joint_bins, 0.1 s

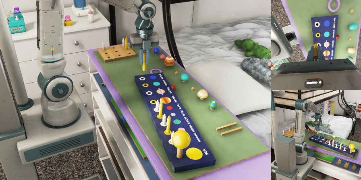R joints -7 2 -10 116 1 62 98, 434 -21 174, 0 1 -100, 98 -20 -1, 11. Torso joints 542. Base. Camera -49 -999 754, 34 76 -56, 91 -42 -1

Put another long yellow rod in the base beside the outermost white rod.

135 129 122 128 129 127 115 0 128 128 128 128
